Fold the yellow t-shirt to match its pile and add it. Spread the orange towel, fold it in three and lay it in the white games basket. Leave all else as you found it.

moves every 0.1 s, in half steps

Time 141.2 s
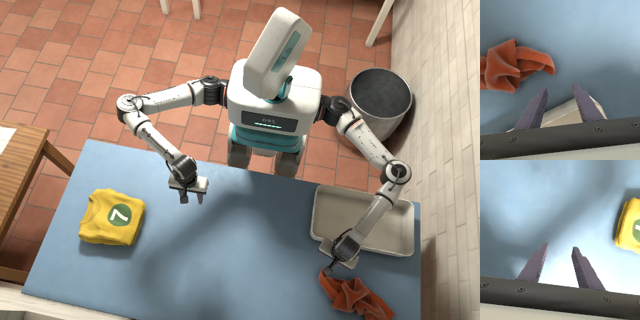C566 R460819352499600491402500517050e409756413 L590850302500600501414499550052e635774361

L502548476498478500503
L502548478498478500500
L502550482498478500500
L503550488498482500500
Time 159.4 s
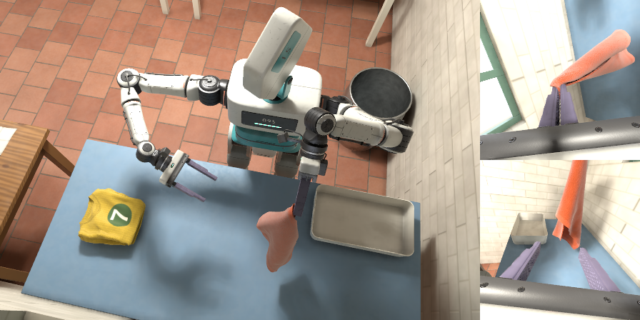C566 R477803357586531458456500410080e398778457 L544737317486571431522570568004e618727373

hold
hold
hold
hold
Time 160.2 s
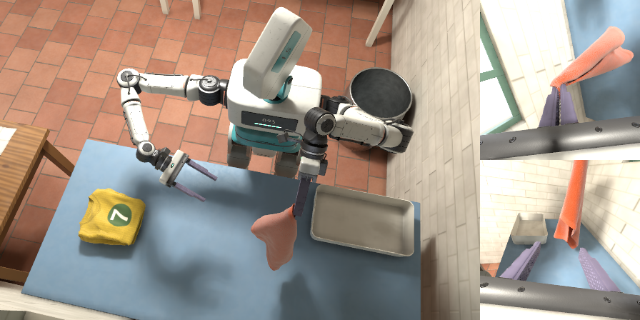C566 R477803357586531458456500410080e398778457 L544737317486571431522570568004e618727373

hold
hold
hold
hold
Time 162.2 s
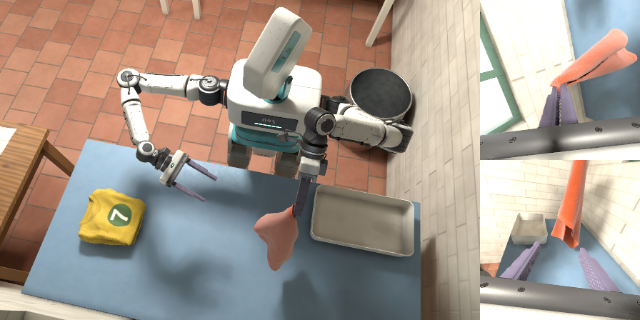C566 R477803357586531458456500410080e398778457 L544737317486571431522570568004e618727373

hold
hold
hold
hold
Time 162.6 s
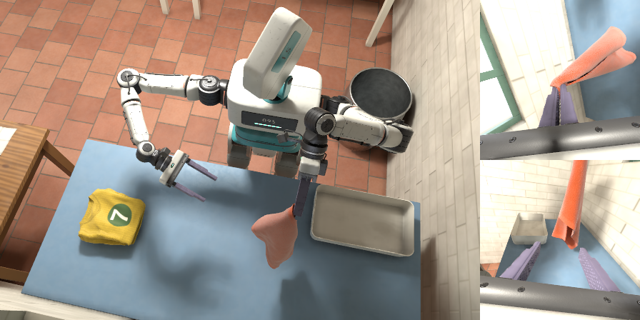C566 R477803357586531458456500410080e398778457 L544737317486571431522570568004e618727373

hold
hold
hold
hold
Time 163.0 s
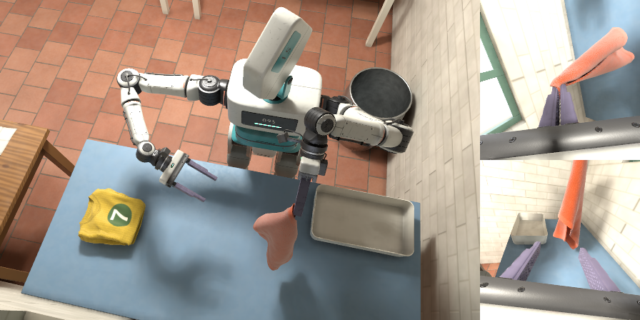C566 R477803357586531458456500410080e398778457 L544737317486571431522570568004e618727373

hold
hold
hold
hold
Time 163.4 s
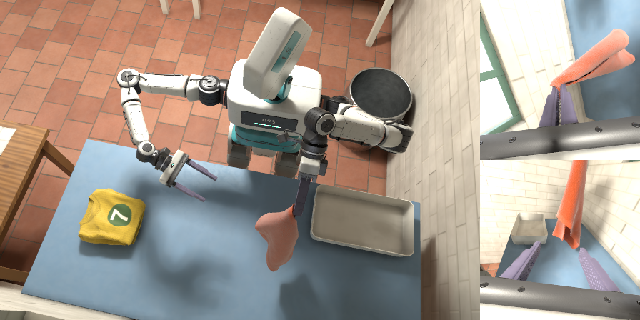C566 R477803357586531458456500410080e398778457 L544737317486571431522570568004e618727373

hold
hold
hold
hold
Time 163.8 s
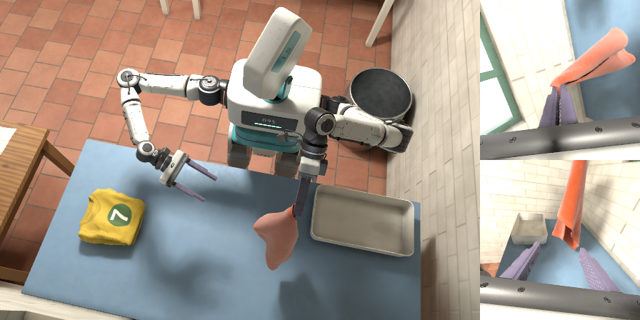C566 R477803357586531458456500410080e398778457 L544737317486571431522570568004e618727373

hold
hold
hold
hold
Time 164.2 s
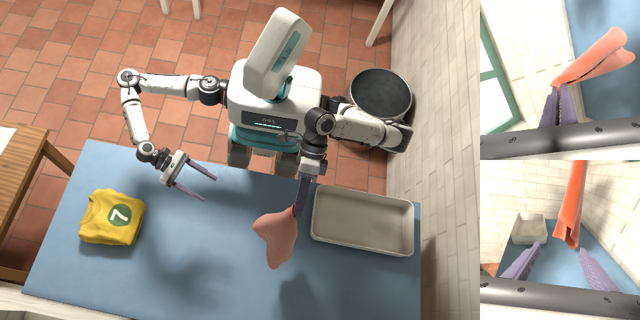C566 R477803357586531458456500410080e398778457 L544737317486571431522570568004e618727373

hold
hold
hold
hold
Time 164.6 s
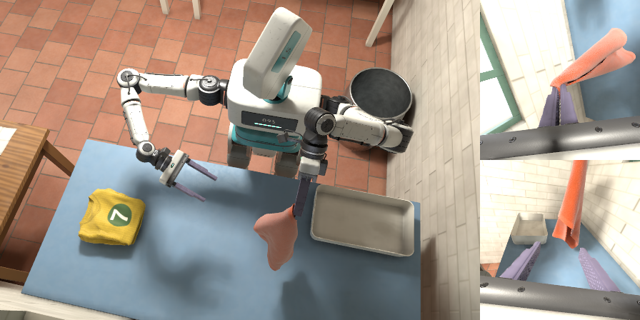C566 R477803357586531458456500410080e398778457 L544737317486571431522570568004e618727373

hold
hold
hold
hold
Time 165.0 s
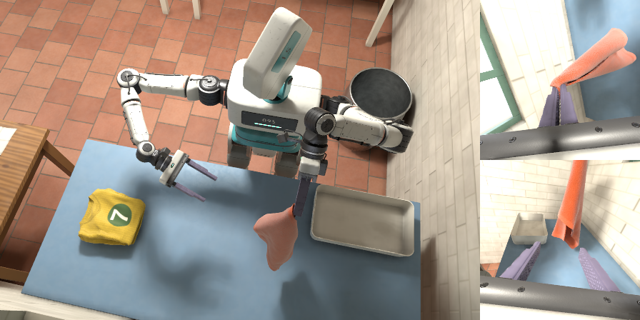C566 R477803357586531458456500410080e398778457 L544737317486571431522570568004e618727373

hold
hold
hold
hold
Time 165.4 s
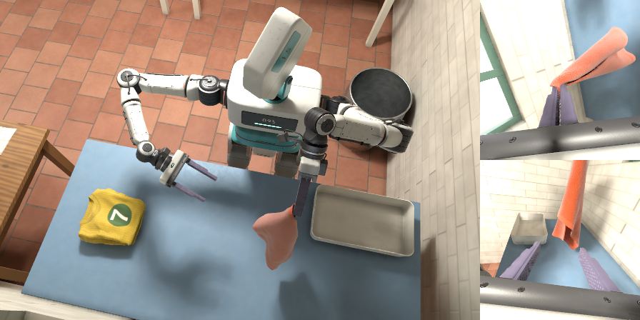C566 R477803357586531458456500410080e398778457 L544737317486571431522570568004e618727373

hold
hold
hold
hold
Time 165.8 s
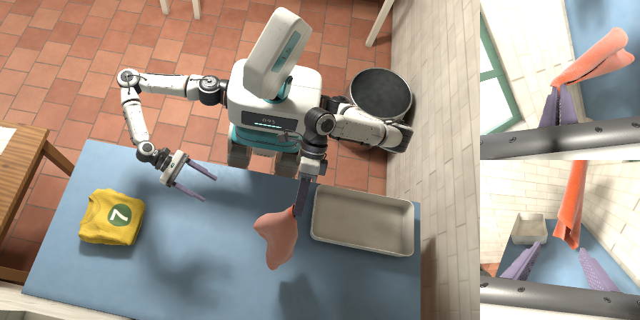C566 R477803357586531458456500410080e398778457 L544737317486571431522570568004e618727373

hold
hold
hold
hold
hold
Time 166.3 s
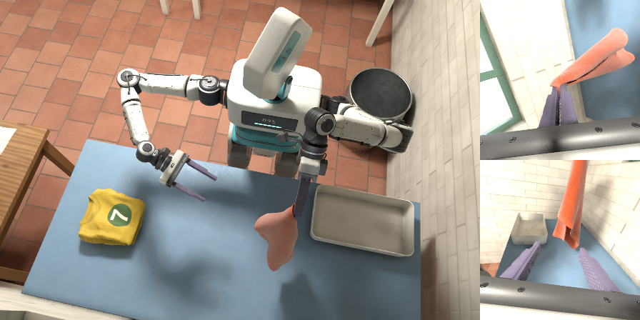C566 R477803357586531458456500410080e398778457 L544737317486571431522570568004e618727373

hold
hold
hold
hold
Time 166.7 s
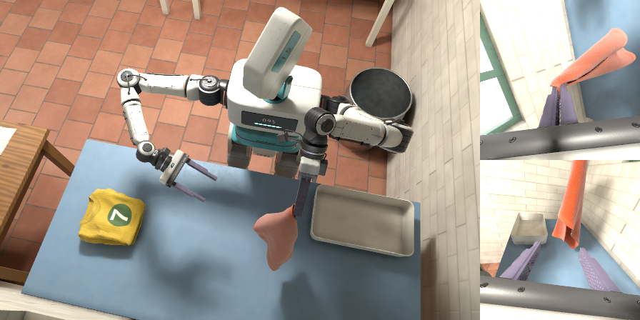C566 R477803357586531458456500410080e398778457 L544737317486571431522570568004e618727373

hold
hold
hold
hold
R504504496500498500500
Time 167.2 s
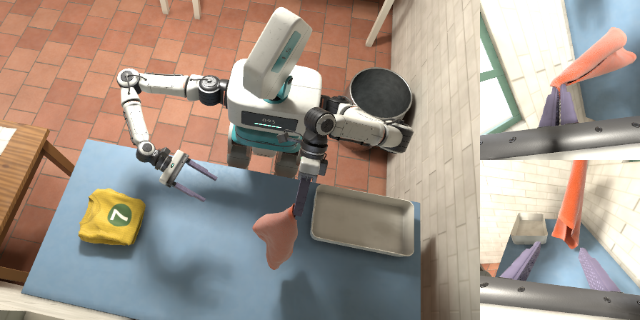C566 R477803357586531458456500410080e398778457 L544737317486571431522570568004e618727373

R511508491500496502496
R518516482500496502500
R527522472500494502492
R533526465502492502500
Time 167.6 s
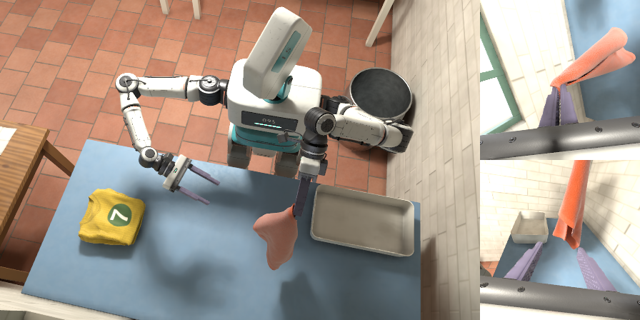C566 R481806353587532462460500408072e397778450 L544737317486571431522570568004e618727373

R538530461502492502496e505492428
R540532460500492502500e507498426
R540532460500490502497e509510426
R538532461500490502500e514524431 Le498506500
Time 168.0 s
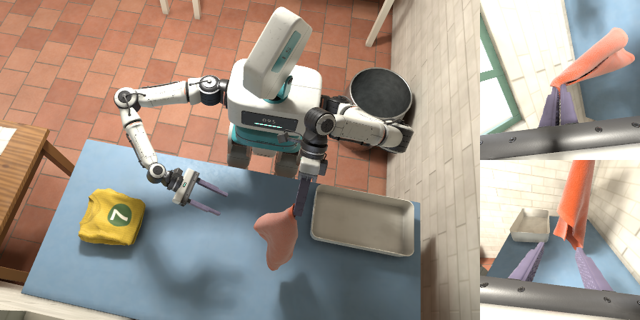C566 R489812346589533468466500406065e399778433 L544737317486571431522570568004e618727373

R538530459500492502496e518530435
R538530459502492502500e522536436
R540532461502492504496e526540438
R540532461500492504500e530540440
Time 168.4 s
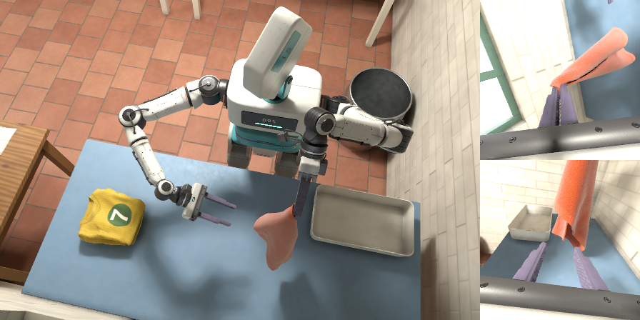C566 R498819337590535475473500404057e404786419 L544737317486571431522570568004e618727373

R538530459500492502496e533542443
R538532459500492502500e540544441
R538532461500492502500e541536446
R535528465500492502500
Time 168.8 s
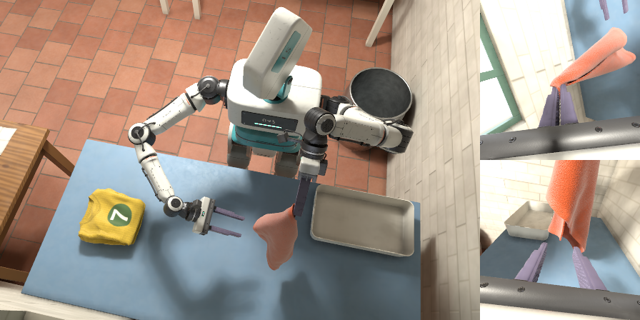C566 R506826328591537481480500402053e412795406 L544737317486571431522570568004e617727373

R529524471500494502497
R520516478500496502500
R511510487
R505504492
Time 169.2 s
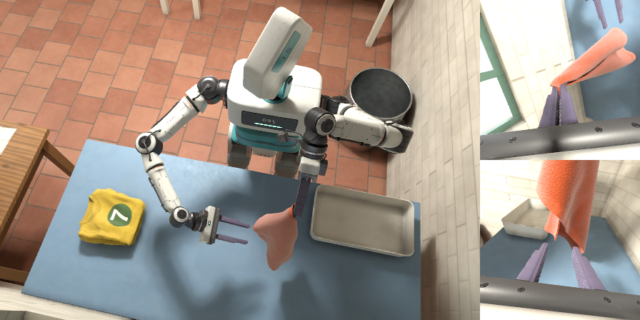C566 R512831322592538486485500401050e418797399 L544737317486571431522570568004e618727373

R502502498500500500500
hold
hold
hold
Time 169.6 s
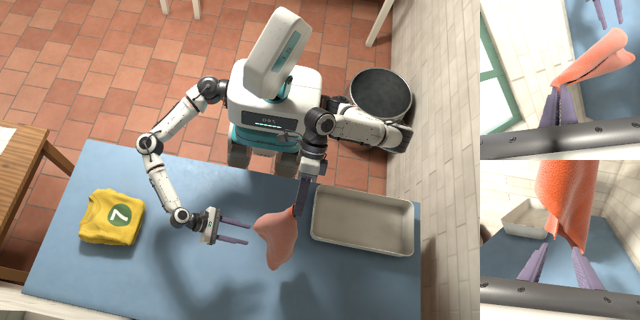C566 R513831322592538486485500401050e419797399 L544737317486571431522570568004e618727373

hold
hold
R504500502
R508500503500498500497
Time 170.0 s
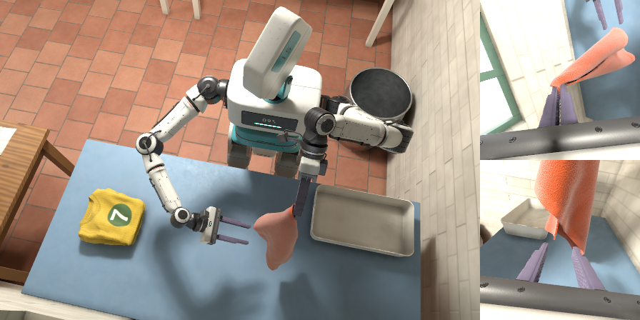C566 R513831322592538486485500401050e419797399 L544737317486571431522570568004e618727373

R518502506
R525502508500498498500
R533504511500496496500
R535504509500496496496
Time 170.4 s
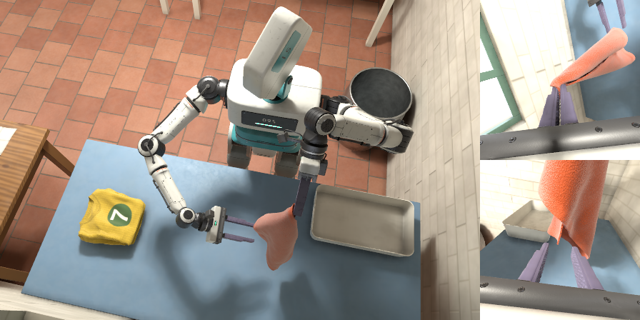C566 R519832324593536489488500401043e420799398 L544737317486571431522570568004e618727373

R535504507500496498500
R536504505498496498500
R536506501
R534508499
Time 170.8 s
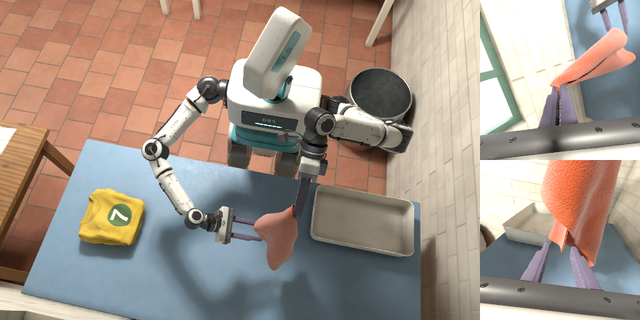C566 R526833325593535490490500401043e424801395 L544737317486571431522570568004e618727373

R536510499
R536512497
R534514497
R532514497
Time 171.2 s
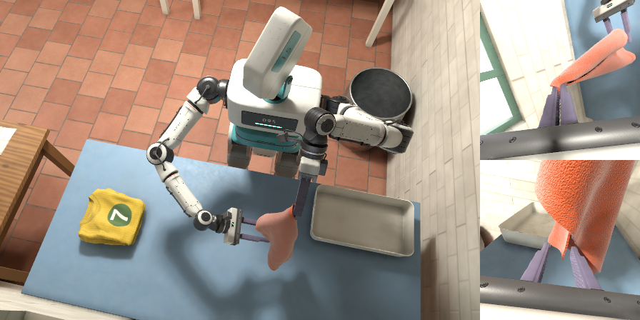C566 R534836324593535490490500401043e428803392 L544737317486571431522570568004e618727373

R530512497
R526510496
R518510496500500500500e513500489
R510506499
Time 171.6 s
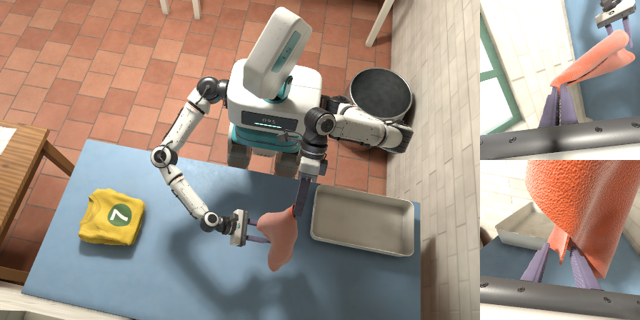C566 R540838324593535490490500401043e432804390 L544737317486571431522570568004e618727373

R504502498
hold
R500500500
hold
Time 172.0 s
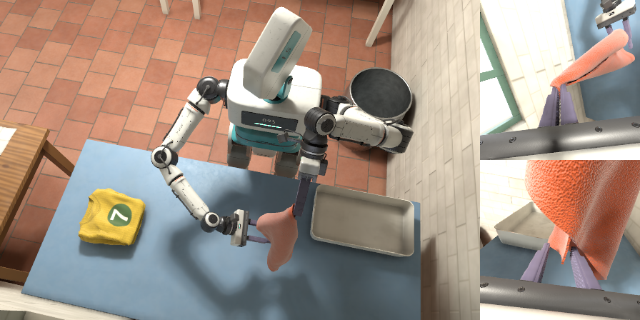C566 R540838323593535490490500401043e432804389 L544737317486571431522570568004e618727373

hold
hold
hold
hold
hold
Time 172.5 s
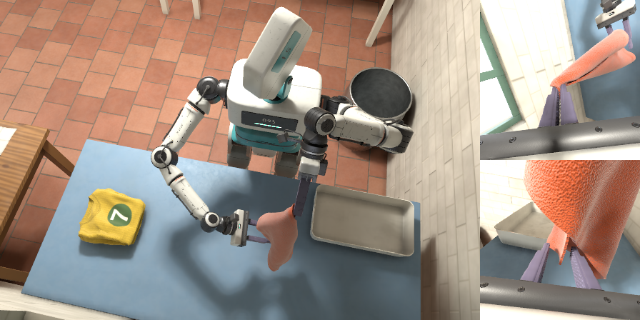C566 R540838323593535490490500401043e432804389 L544737317486571431522570568004e618727373

hold
hold
hold
hold
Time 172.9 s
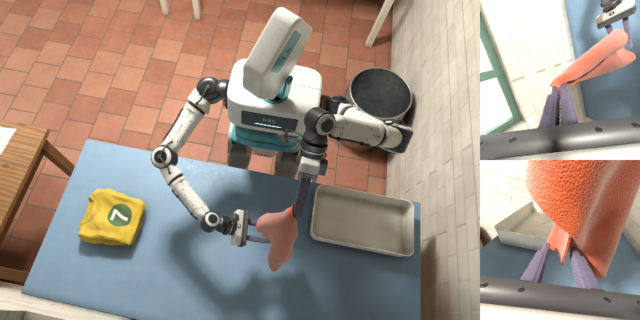C566 R540838323593535490490500401043e432804389 L544737317486571431522570568004e618727373

hold
hold
hold
hold
R506502499500500500487
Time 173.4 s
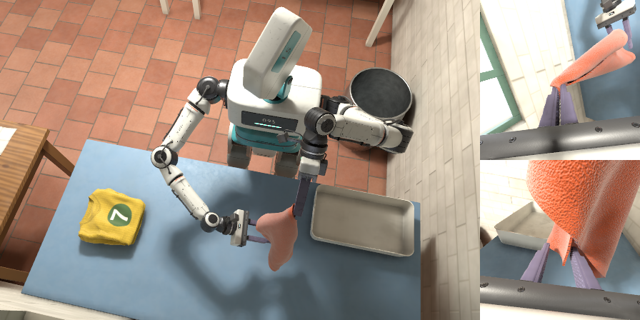C566 R540838323593535490490500401043e432804389 L544737317486571431522570568004e618727373

R512504499500500500460
R510504499500500500460
R504502500500500500460
hold
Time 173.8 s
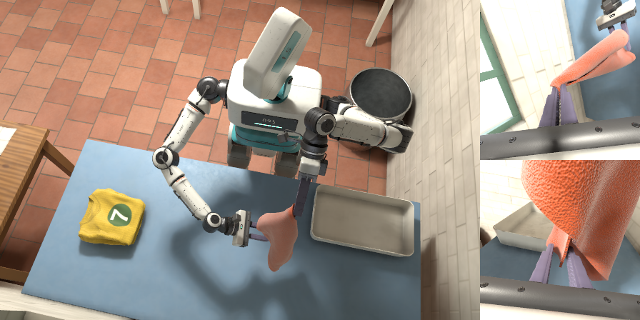C566 R542839323593535490490500401016e433805389 L544737317486571431522570568004e618727373

R500500500500500500473
hold
hold
hold
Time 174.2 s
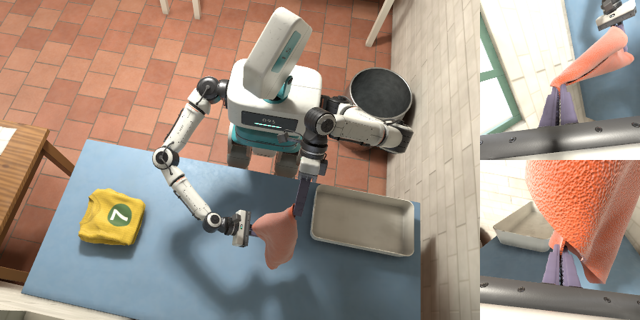C566 R542839323593535490490500401003e433805389 L544737317486571431522570568004e618727373

hold
hold
hold
hold
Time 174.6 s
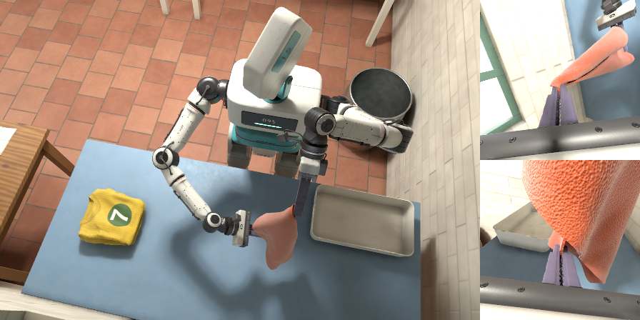C566 R542839323593535490490500401003e433805389 L544737317486571431522570568004e618727373

hold
hold
hold
hold
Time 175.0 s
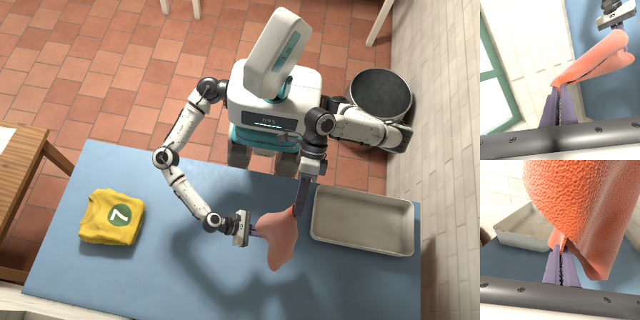C566 R542839323593535490490500401003e433805389 L544737317486571431522570568004e618727373

hold
hold
hold
hold
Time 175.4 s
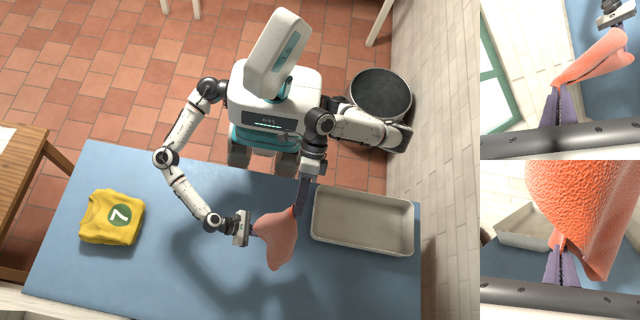C566 R542839323593535490490500401003e433805389 L544737317486571431522570568004e618727373

hold
hold
hold
hold
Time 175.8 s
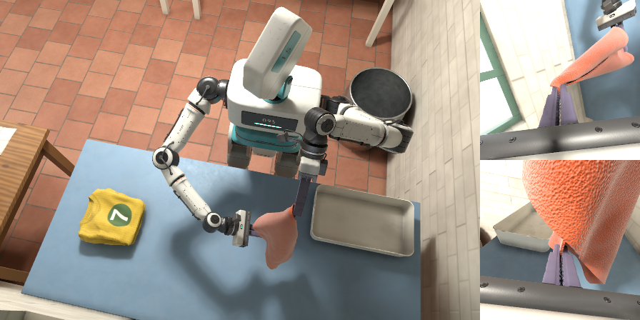C566 R542839323593535490490500401003e433805389 L544737317486571431522570568004e618727373

hold
hold
hold
hold
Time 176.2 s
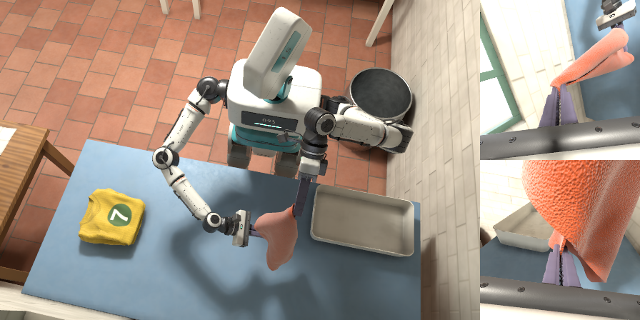C566 R542839323593535490490500401003e433805389 L544737317486571431522570568004e618727373

hold
hold
hold
hold
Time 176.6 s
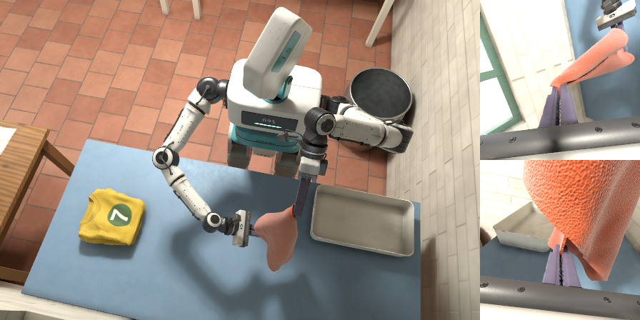C566 R542839323593535490490500401003e433805389 L544737317486571431522570568004e618727373

hold
hold
hold
hold
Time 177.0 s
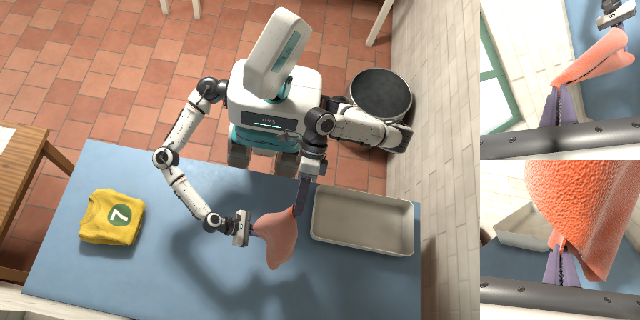C566 R542839323593535490490500401003e433805389 L544737317486571431522570568004e618727373

hold
hold
hold
hold
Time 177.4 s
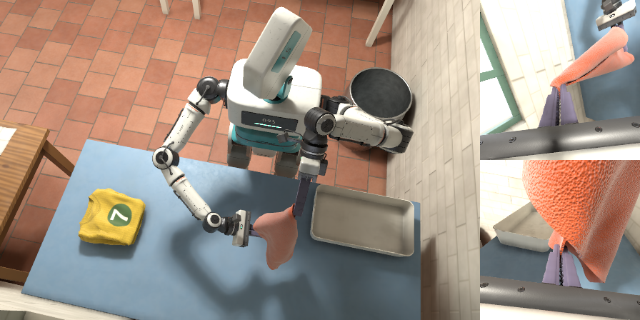C566 R542839323593535490490500401003e433805389 L544737317486571431522570568004e618727373

hold
hold
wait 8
R500500502 L500500500500498502500
R498498504 L500500500502494504500
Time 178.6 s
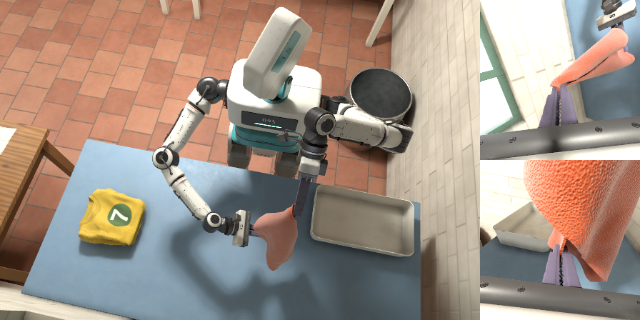C566 R542839323593535490490500401003e433805389 L544737317486571431521570568004e618727373

R495498506 L502500502503488510500
R495498508502502500500 L502500504505484514500
R495498510502502502500 L504500504504480518500
R493498509500502502500 L504502504506476521500
